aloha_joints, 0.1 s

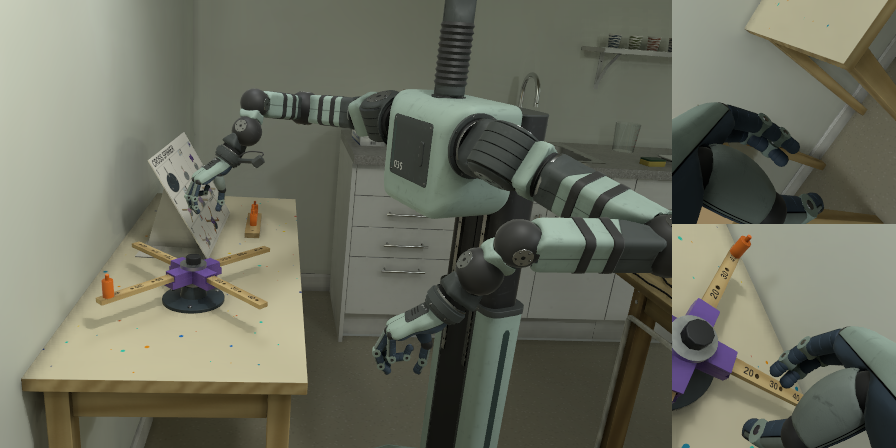R joints 65 77 120 122 67 24 -58, 464 -317 195, 1 0 -100, 100 8 1, 38, tips 13 14 105, 20 64 105, 6 64 105, -8 34 55. L joints 121 117 49 139 54 14 -103, 302 321 116, -1 1 -100, -88 48 1, 34, tips 12 -16 104, 20 -63 106, 5 -63 105, -8 -34 56. Torso joints 795. Base. Camera 779 1023 620, -42 -85 -31, -91 42 7
[2.105, 2.041, 0.851, 2.423, 0.941, 0.250, -1.789, 0.43, 0.012, -0.016, 0.104, 0.020, -0.063, 0.106, 0.005, -0.063, 0.105, -0.008, -0.034, 0.056, 1.135, 1.344, 2.103, 2.125, 1.167, 0.415, -1.015, 0.47, 0.013, 0.014, 0.105, 0.020, 0.064, 0.105, 0.006, 0.064, 0.105, -0.008, 0.034, 0.055, 0.795, 0.000, 0.000, 0.000]

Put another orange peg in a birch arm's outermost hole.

[2.104, 2.044, 0.854, 2.424, 0.942, 0.249, -1.792, 0.44, 0.012, -0.016, 0.104, 0.020, -0.063, 0.106, 0.005, -0.063, 0.105, -0.008, -0.034, 0.055, 1.135, 1.346, 2.103, 2.128, 1.167, 0.415, -1.013, 0.47, 0.013, 0.014, 0.105, 0.020, 0.064, 0.105, 0.006, 0.065, 0.105, -0.008, 0.034, 0.055, 0.795, -0.004, -0.017, -0.101]
